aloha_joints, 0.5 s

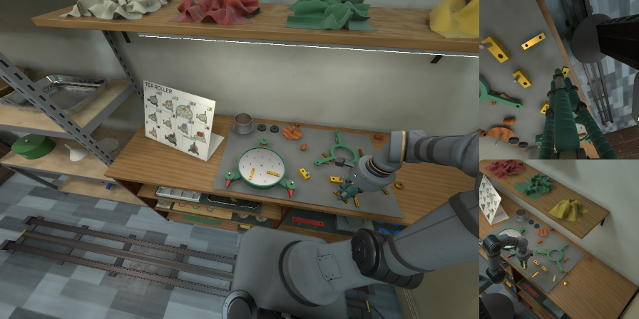R joints 70 -65 0 134 -14 52 53, 341 -172 82, 1 0 -100, -95 -30 -1, 19. Torso joints 691. Base. Camera 11 181 676, 58 11 -81, 18 -98 0
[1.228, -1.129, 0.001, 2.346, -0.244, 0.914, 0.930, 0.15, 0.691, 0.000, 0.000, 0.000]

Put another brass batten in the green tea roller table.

[0.935, -1.243, -0.074, 2.352, -0.271, 1.009, 1.377, 0.08, 0.691, 0.000, 0.000, 0.000]
